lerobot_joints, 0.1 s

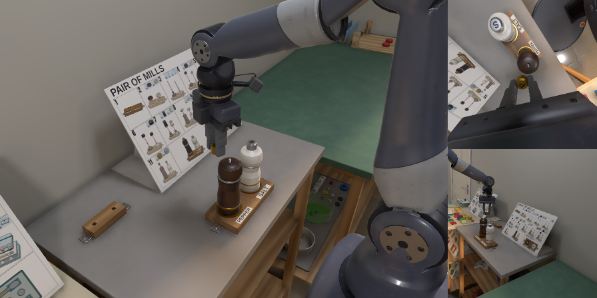R joints 5 21 93 0 66 -73, 457 -33 203, 0 0 -100, -93 37 0, 24. Torso joints 532. Base. Camera 95 489 648, 45 -68 -58, -83 -55 1
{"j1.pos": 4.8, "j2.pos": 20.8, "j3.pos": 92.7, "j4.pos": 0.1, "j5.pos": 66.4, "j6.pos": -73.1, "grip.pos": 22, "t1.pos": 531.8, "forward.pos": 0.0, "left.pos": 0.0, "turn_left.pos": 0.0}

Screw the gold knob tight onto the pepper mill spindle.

{"j1.pos": 5.6, "j2.pos": 19.3, "j3.pos": 94.6, "j4.pos": 0.1, "j5.pos": 66.5, "j6.pos": -87.0, "grip.pos": 0, "t1.pos": 531.8, "forward.pos": -0.2, "left.pos": 0.0, "turn_left.pos": 0.0}
